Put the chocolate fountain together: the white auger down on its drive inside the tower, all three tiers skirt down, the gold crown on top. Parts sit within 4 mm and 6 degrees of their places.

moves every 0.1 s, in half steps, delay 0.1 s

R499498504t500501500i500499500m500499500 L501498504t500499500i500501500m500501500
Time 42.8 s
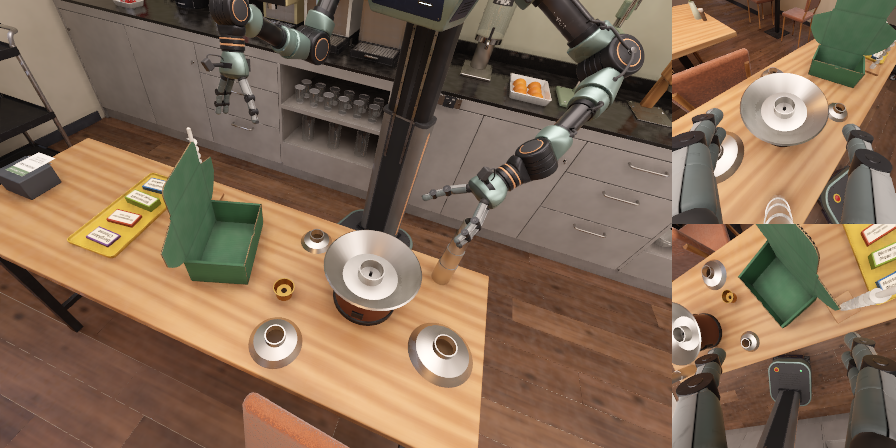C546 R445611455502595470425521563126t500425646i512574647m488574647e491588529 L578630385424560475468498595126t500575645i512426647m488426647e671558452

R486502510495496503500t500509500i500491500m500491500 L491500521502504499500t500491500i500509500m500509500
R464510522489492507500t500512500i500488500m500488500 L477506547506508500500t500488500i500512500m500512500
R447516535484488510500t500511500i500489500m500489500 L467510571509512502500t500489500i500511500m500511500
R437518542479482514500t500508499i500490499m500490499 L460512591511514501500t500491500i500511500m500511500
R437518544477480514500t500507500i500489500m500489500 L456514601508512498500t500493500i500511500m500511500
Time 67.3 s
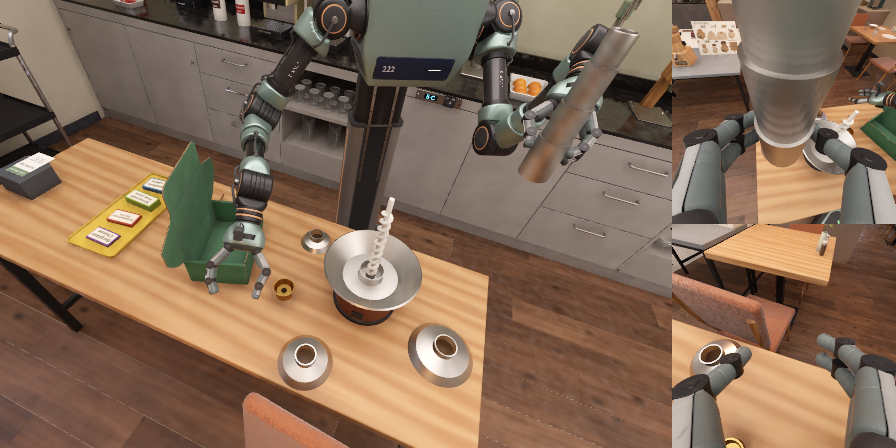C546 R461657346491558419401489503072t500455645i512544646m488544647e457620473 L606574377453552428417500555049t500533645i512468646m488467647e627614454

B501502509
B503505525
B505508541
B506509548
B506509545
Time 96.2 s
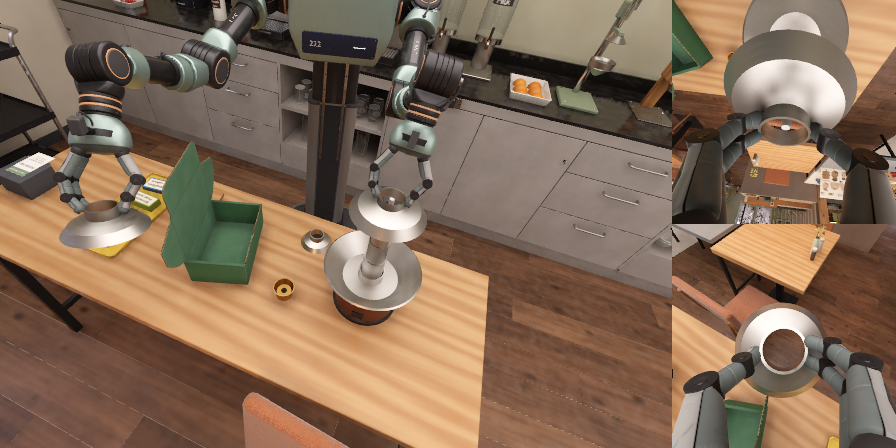C546 R410603352505572431402491483043t500469645i512530646m488527646e427585467 L541612376479590461594507466049t500535645i512470647m488468646e559600468

L501570504
L501570504
L503570503
L503560503
L503542503
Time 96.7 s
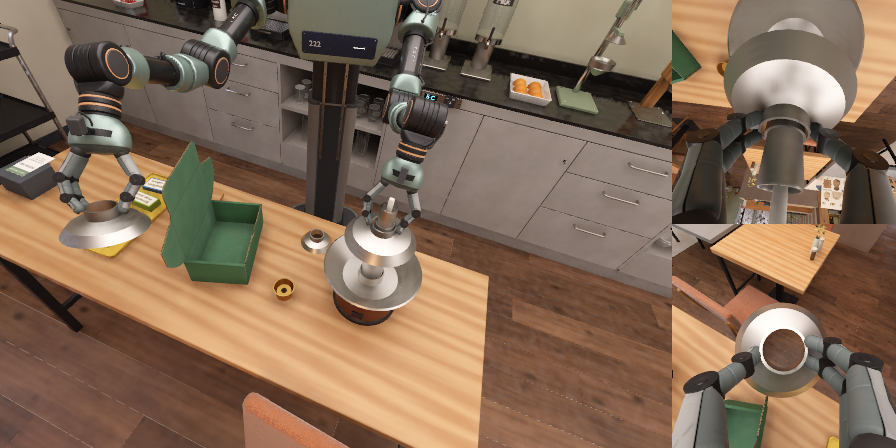C546 R410603352505572431402491483043t500469645i512530646m488527646e427585467 L541631376479590461594507466049t500535645i512470647m488468646e559608474

L503524503
L501512504
hold
L501500504
hold
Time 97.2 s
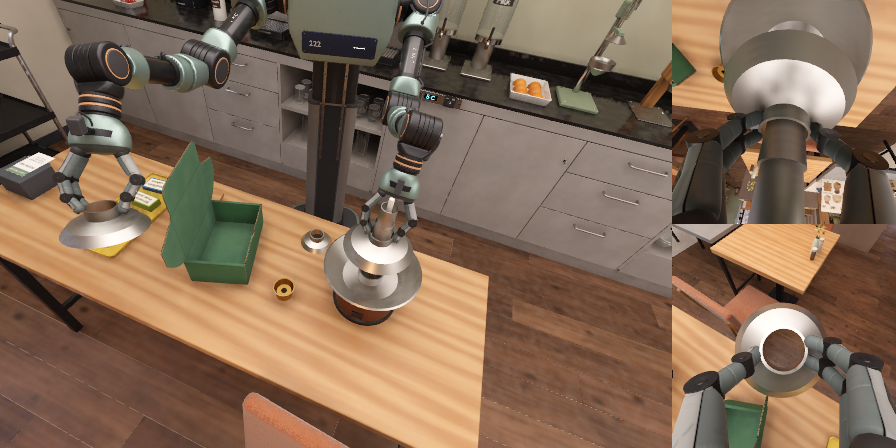C546 R410603352505572431402491483043t500469645i512530646m488527646e427585467 L541636376479590461594507466049t500535645i512470647m488468646e559609475

hold
hold
hold
hold
L503494503
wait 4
L501500504502500499500
L501502504
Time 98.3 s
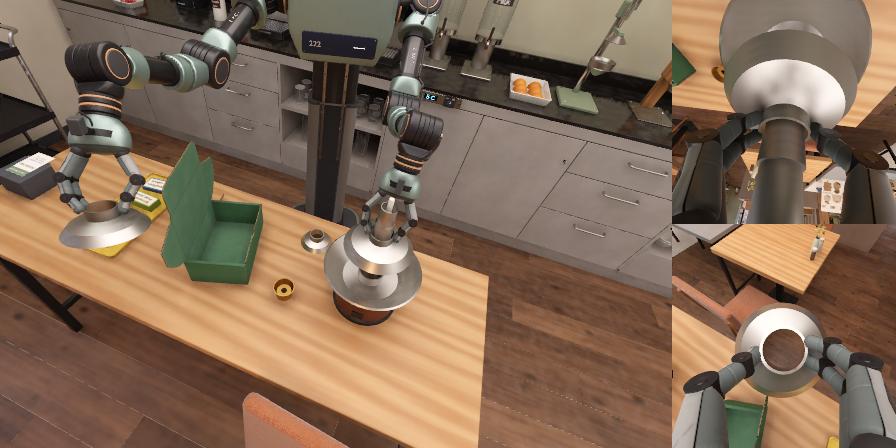C546 R410603352505572431402491483043t500469645i512530646m488527646e427585467 L541636376479590461594507466049t500535645i512470647m488468646e560609475

L501502504
L503502503
L503502503
L503502503
L501502504
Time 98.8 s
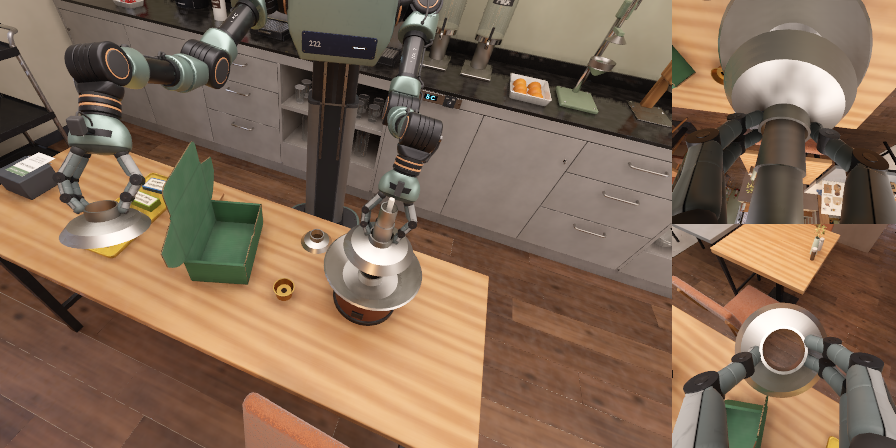C546 R410603352505572431402491483043t500469645i512530646m488527646e427585467 L541637376480590462594507466049t500535645i512470647m488468646e560609475

L501500504
hold
hold
L503512503495500503500
L503530503491500505500
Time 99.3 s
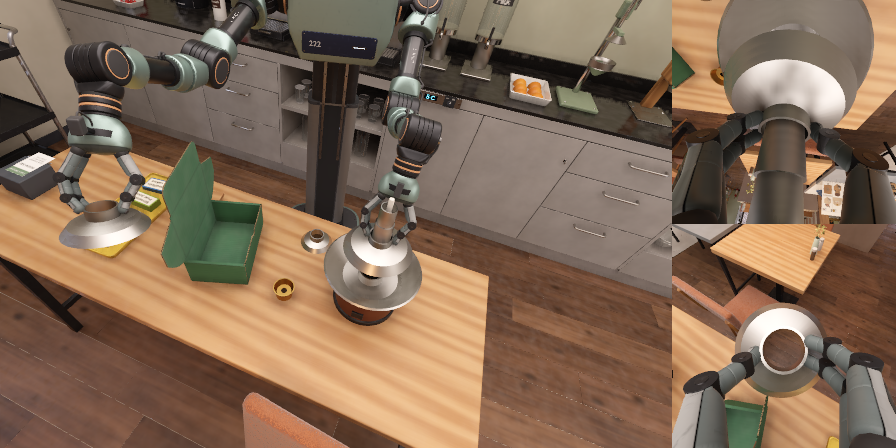C546 R410603352505572431402491483043t500469645i512530646m488527646e427585467 L541639376479589460594507466049t500535645i512470647m488468646e560611476

L503538505493500504500
L503532503495500503500
L501534504497500503500
L501534504496500501500
L501528504
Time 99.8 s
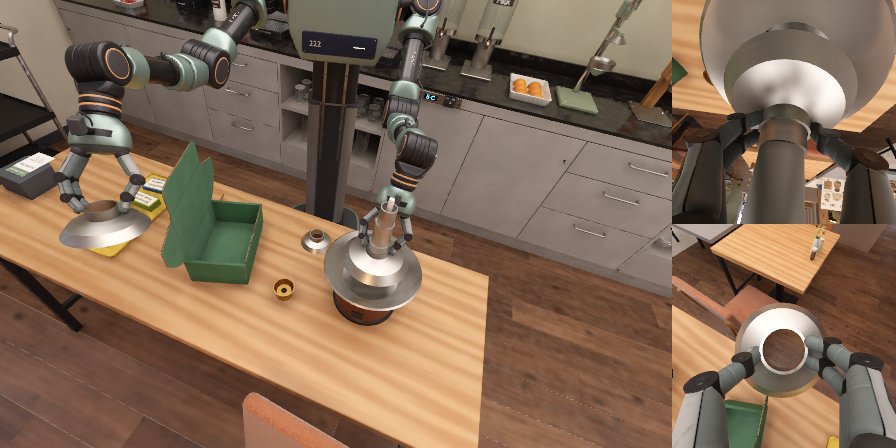C546 R410603352505572431402491483043t500469645i512530646m488527646e427585467 L541649376476587456594508466049t500535645i512470647m488468646e561615480

L501518504498500501500
L501506504
hold
hold
L501500504t500486498i500511498m500511498
Lt500499500i500501500m500501500
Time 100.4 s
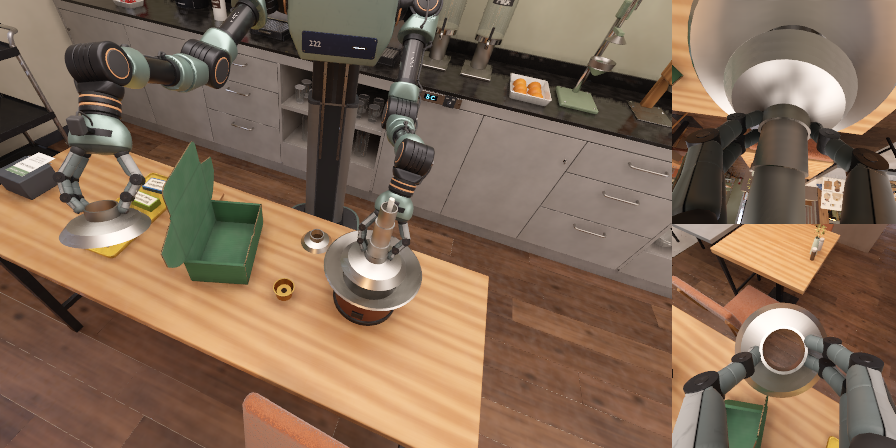C546 R410603352505572431402491483043t500469645i512530646m488527646e427585467 L541652377476586455594508466049t500535645i512470647m488468646e561616481

Lt500502500i500499500m500499500
L503498503t500502500i500497500m500497500
Lt500503500i500496500m500496500
Lt500505500i500491500m500494500
hold
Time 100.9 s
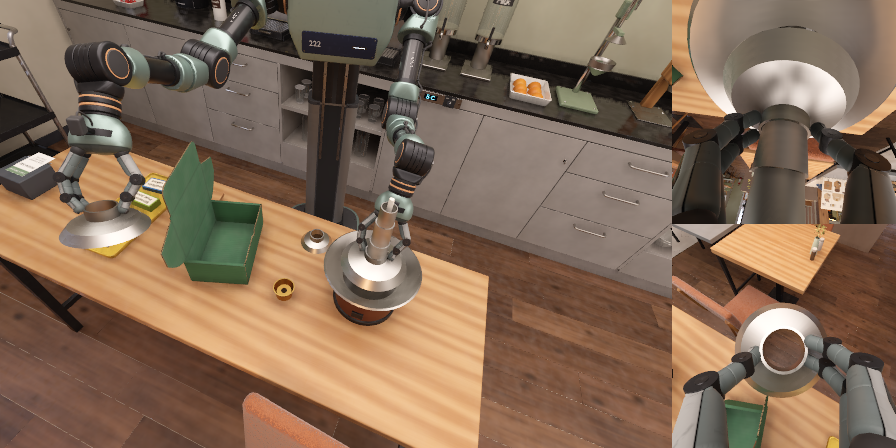C546 R410603352505572431402491483043t500469645i512530646m488527646e427585467 L541652377476586456594508466058t500539645i512465647m488463647e561616481

Lt500501500i500495500m500497500
L501498502
Lt500499500
L506488513497500503500t500503500i500496500m500496500
L514474529489500505500
L520466538484500508500
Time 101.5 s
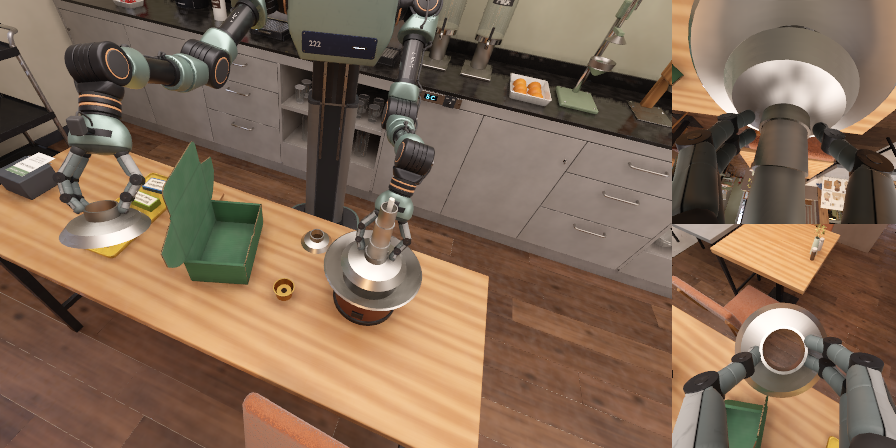C546 R410604352505572431402491483043t500469645i512530646m488527646e427585467 L542651378475585454594509466066t500542645i512459647m488459647e562619485

L521466540484500508500
L521472540486500508500
L517482541487500507500
L516492554486498508500
L520498573480496510500
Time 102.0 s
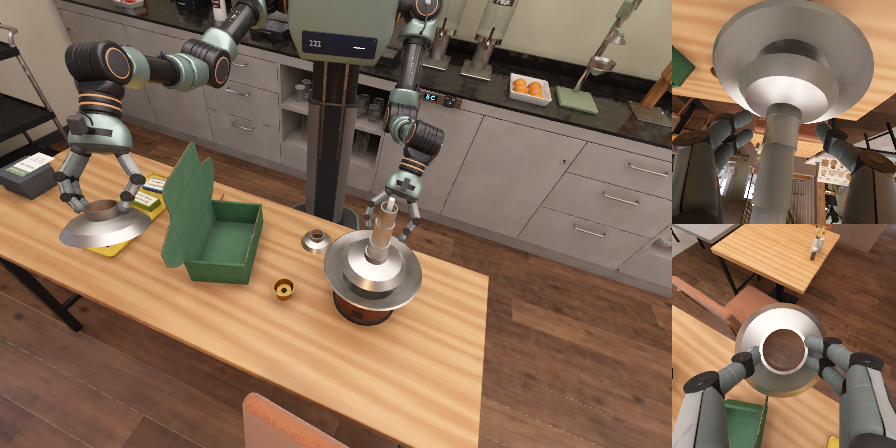C546 R410603352505572431402491483043t500469645i512530646m488527646e427585467 L547644389470576442593510465070t500544645i512457647m488457647e567629500

L521502587478496510500
L523504593478496510500
L519504580480498510500
L513504558484498508500
L510504537489498507500
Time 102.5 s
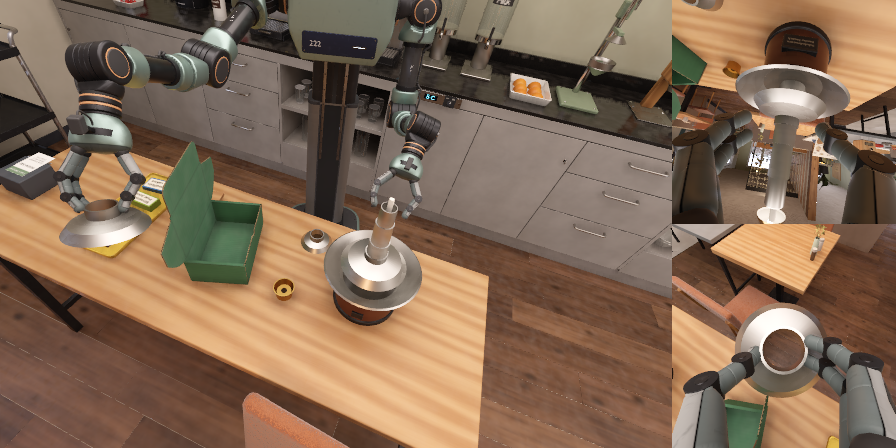C546 R410603353505572431402491483043t500469645i512530646m488527646e427585467 L552644410466560428593512466070t500544645i512457647m488457647e576637529

L504502515
hold
hold
hold
hold
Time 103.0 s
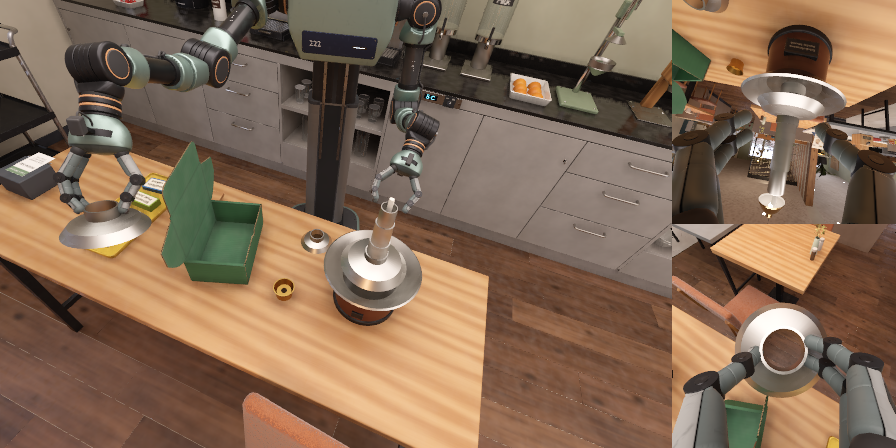C546 R410603352505572431402491483043t500469645i512530646m488527646e427585467 L553645413465557426593513466070t500544645i512457647m488457647e577637532

hold
L502500501
hold
hold
R501496504
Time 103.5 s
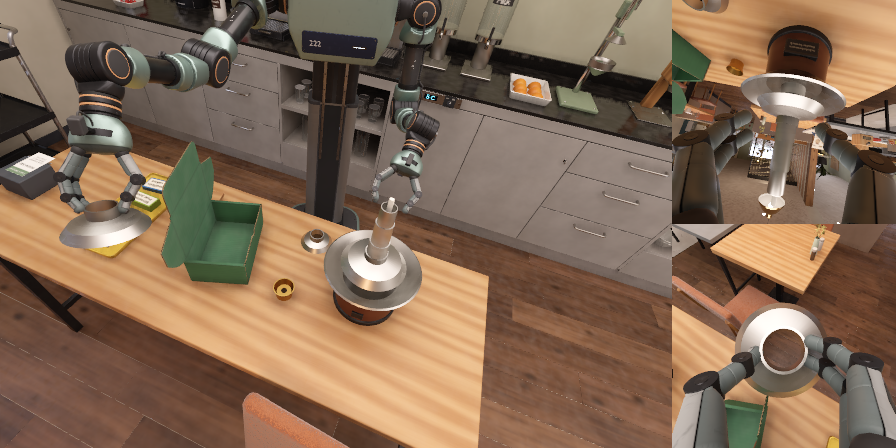C546 R410603352505572431402491483043t500469645i512530646m488527646e427585467 L553645413465557426593513466070t500544645i512457647m488457647e577637532

hold
B500500501
B499500509
B498501524
B497502541
B496502553
B495502562
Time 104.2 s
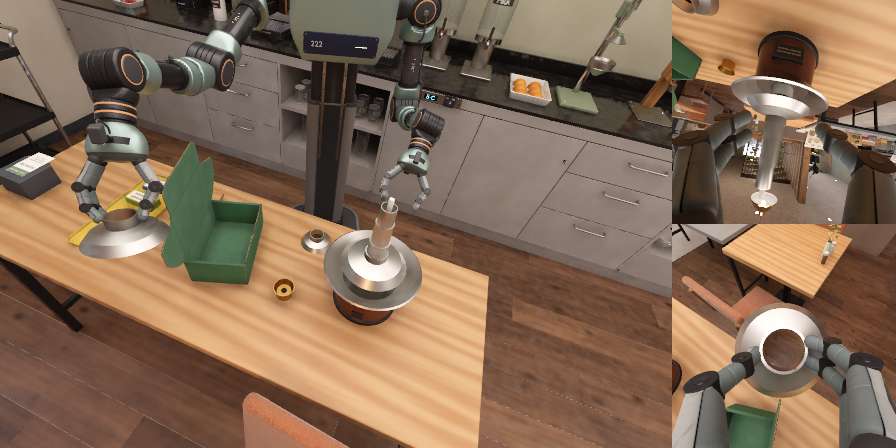C546 R429604345512572432404491474043t500469645i512530646m488527646e438585459 L565645418472558423596513475070t500544645i512457647m488457647e580637540

B495502566
B495502563
B495502556
Rt500526492i500479494 B496502543
B498501529
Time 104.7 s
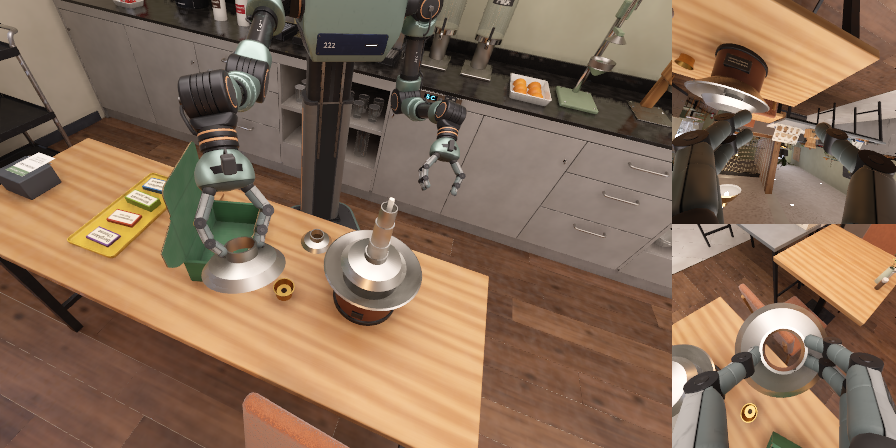C546 R480603334526572436412490453043t500469645i512530646m488527646e461585447 L596645436489557419599513497070t500544645i512457647m488457647e582637558

hold
hold
hold
hold
hold
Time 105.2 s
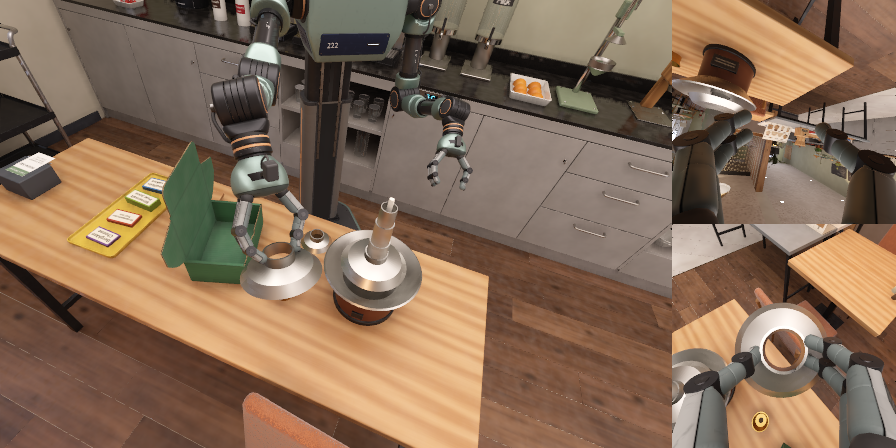C546 R487604333528572437414491451043t500469645i512530646m488527646e463585446 L600645439492557419599513500070t500544645i512457647m488457647e582637559

hold
hold
hold
hold
hold
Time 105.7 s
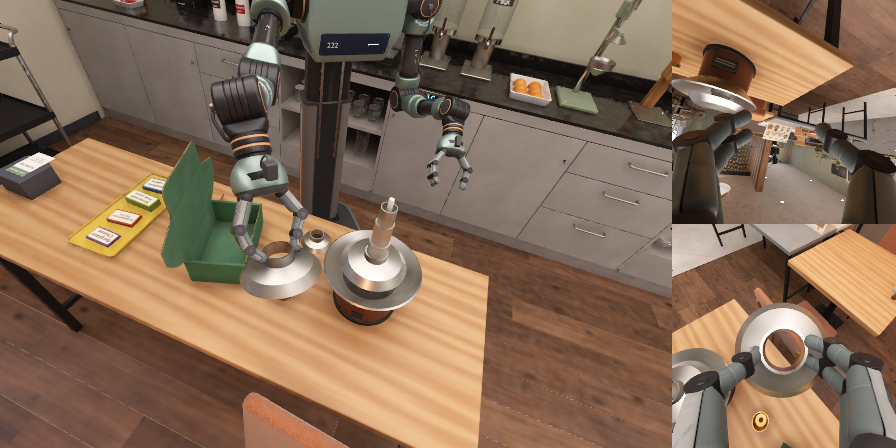C546 R487603333528572437414491451043t500469645i512530646m488527646e463585446 L600645439492557418599513500070t500544645i512457647m488457647e582637559

hold
hold
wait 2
R523492523500498500500
R547486543502494501500
R567478559503490503500
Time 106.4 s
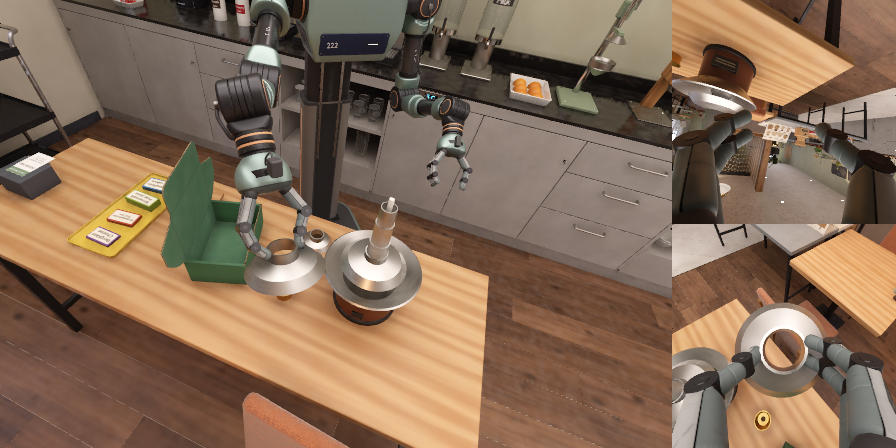C546 R492602337530573438415491449042t500469645i512530646m488527646e465589448 L599645439492557419599513500070t500544645i512457647m488457647e582637559

R575470565505490503500
R578466566510490506500
R577460564515488509500
R577458562520484511500
R574464561522484513500
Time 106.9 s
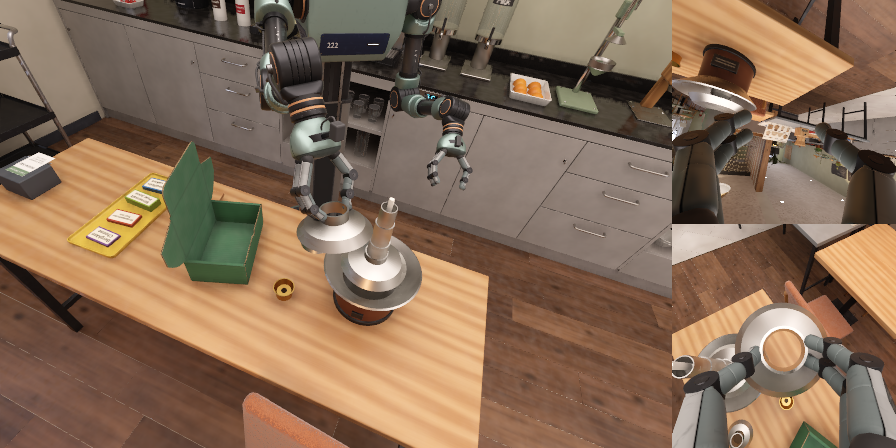C546 R512594354531580449422491439042t500469645i512530646m488527646e477589449 L600645439492557418599513500070t500544645i512457647m488457647e582637559

R580478566520484513500
R580496568516484512500
R580508568513484509500
R572516561508484506500
R557522549505488503500
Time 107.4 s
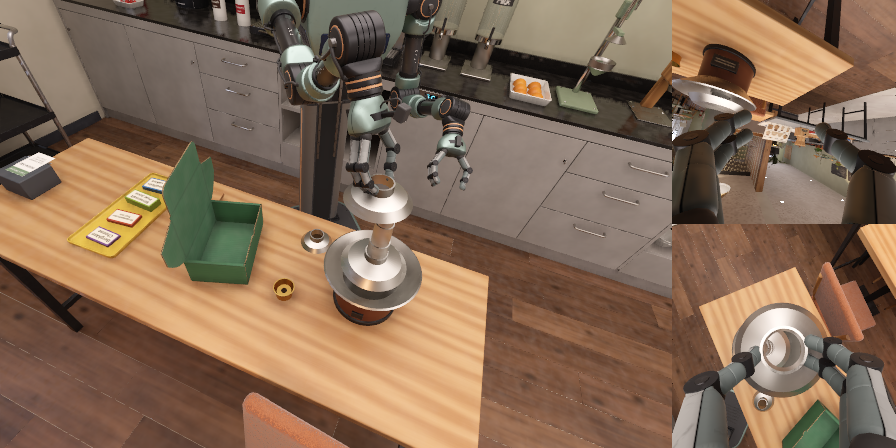C546 R534594371529589465432493427042t500469645i512530646m488527646e493586453 L600645439492557418599513500070t500544645i512457647m488457647e582637559

R541526537502490501500
R520530522
R505536509
R499546502
R496550501
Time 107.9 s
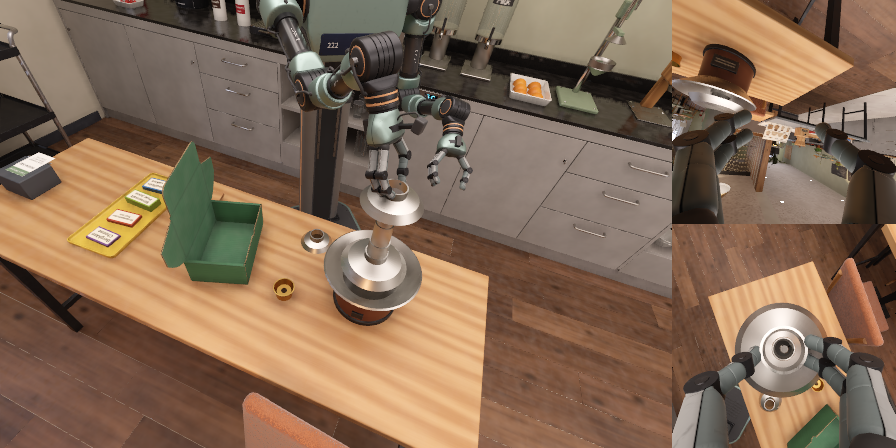C546 R540604376529590468436494424042t500469645i512530646m488527646e497593458 L600645439492557418599513500070t500544645i512457647m488457647e582637559

R497554503
R499550502
R499548502
R499538502
R499526502
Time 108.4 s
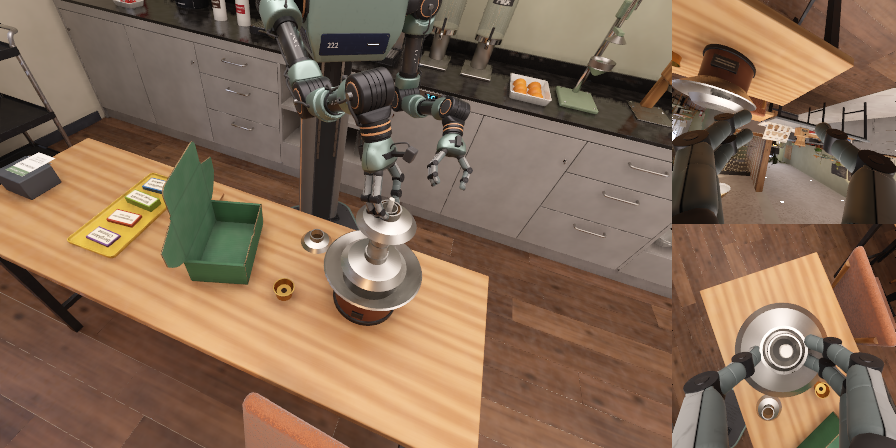C546 R540618376529590468436494424042t500469645i512530646m488527646e495600462 L600645439492557418599513500070t500544645i512457647m488457647e582637559

R499510502
R499504502
R499500502
hold
hold
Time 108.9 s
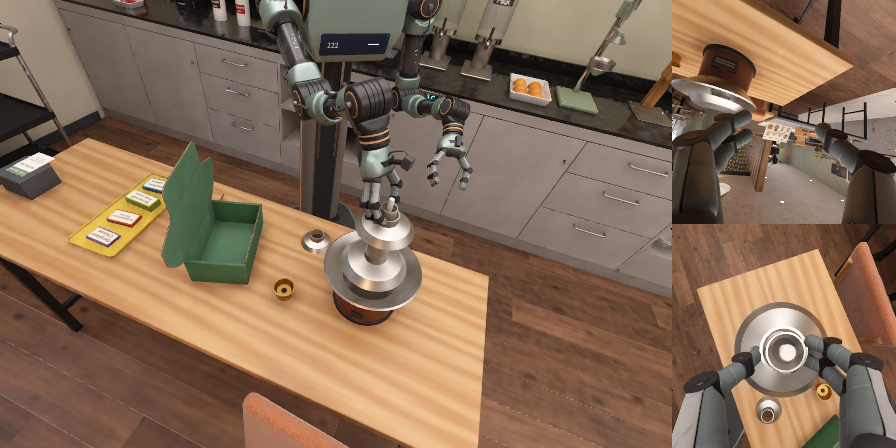C546 R540620376529590468436494424042t500469645i512530646m488527646e495601462 L600645439492557418599513500070t500544645i512457647m488457647e582637559

hold
hold
R497496503
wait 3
R499500502
R499502502
R497502503502500499500
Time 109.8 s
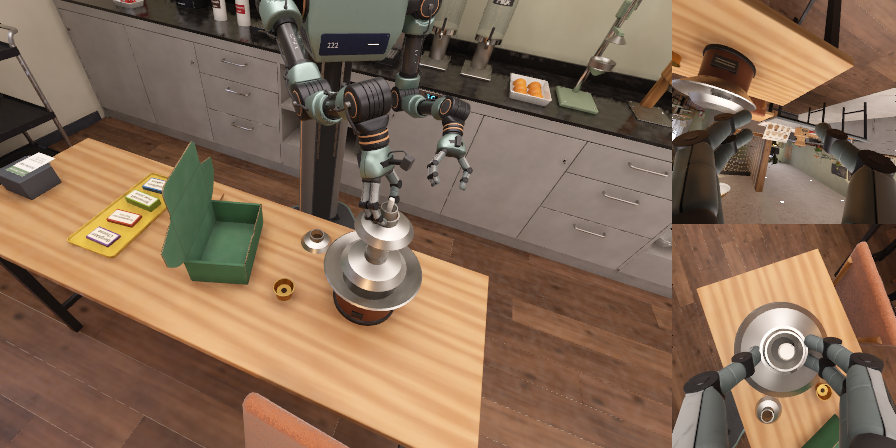C546 R540620376529590468436494424042t500469645i512530646m488527646e495601462 L600645439492557418599513500070t500544645i512457647m488457647e582637559

R497502503
R499502502
R499502502
R499502502
R499502502
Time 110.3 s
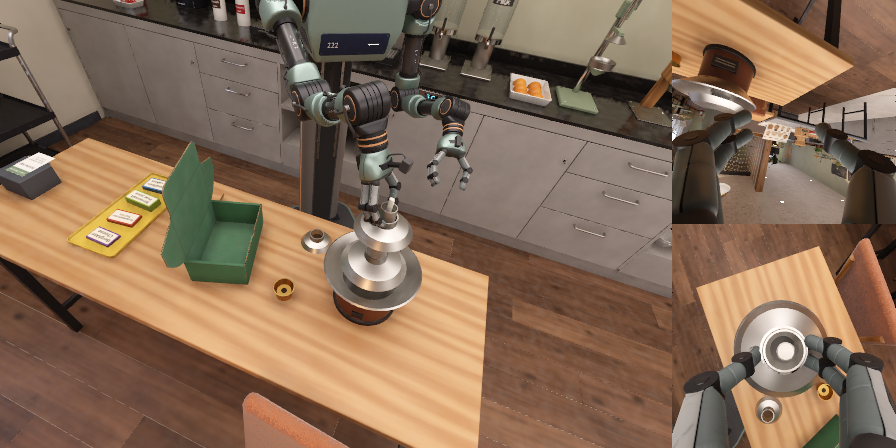C546 R539622376530590469436494424042t500469645i512530646m488527646e495601462 L600645439492557418599513500070t500544645i512457647m488457647e582637559

hold
R499498502
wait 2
R499520502
R499542504
R499552504498500501500
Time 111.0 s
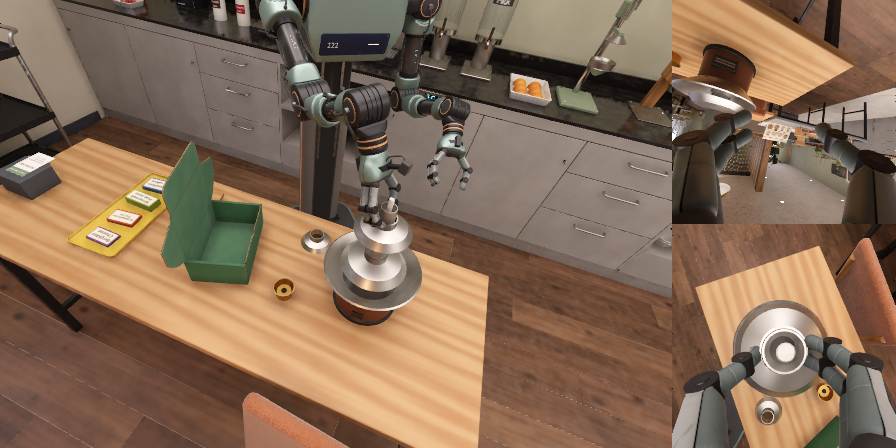C546 R540626376529590469436495424042t500469645i512530646m488527646e494603464 L600645439492557418599513500070t500544645i512457647m488457647e582637559

R499548502
R499540502
R499526502
R499512502
hold
